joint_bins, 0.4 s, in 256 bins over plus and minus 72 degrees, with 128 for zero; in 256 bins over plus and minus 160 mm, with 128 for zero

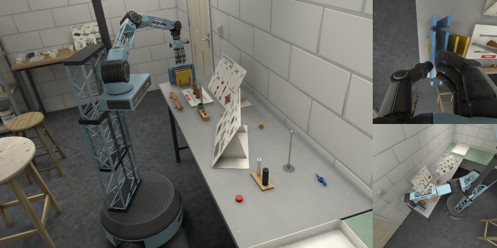R joints -100 67 -43 59 35 74 126, 217 831 189, 6 -13 -99, 45 -88 14, 8, tips 0 -16 174, 30 14 177, 0 15 177, -30 15 177. Torso joints 643. Base. Camera 855 -1483 1034, -23 82 -52, 97 21 -11

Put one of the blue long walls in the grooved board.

128 129 129 127 128 127 128 23 128 126 129 128 129 128 128 129 128 128 129 128 128 128 128 128
